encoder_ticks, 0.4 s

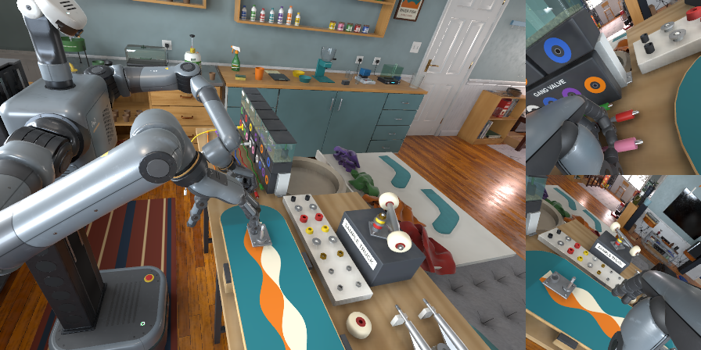R joints -20 84 49 107 -91 83 -173, 444 -422 1175, 0 0 -100, 100 0 0, 96, tips 17 -13 122, 29 106 123, 6 107 125, -18 107 121. L joints 94 30 -93 86 -119 75 -70, 567 -46 931, 4 -8 -100, -91 -42 0, 0, tips 18 -36 105, 25 -54 107, 6 -44 71, -13 -40 63. Torso joints 665. Base. Camera 393 -825 1570, 24 79 -56, 97 -21 12
1816,3005,2602,3260,1010,2990,84,96,17,-13,122,29,106,123,6,107,125,-18,107,121,3121,2389,985,3024,693,2906,1252,0,18,-36,105,25,-54,107,6,-44,71,-13,-40,63,665,0,0,2048

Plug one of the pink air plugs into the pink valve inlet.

1816,3004,2603,3261,1010,2991,84,96,17,-13,122,29,106,124,6,107,125,-18,107,121,3159,2422,1010,3060,730,2939,1236,0,18,-43,105,24,-48,105,6,-44,66,-13,-40,59,665,0,0,2048
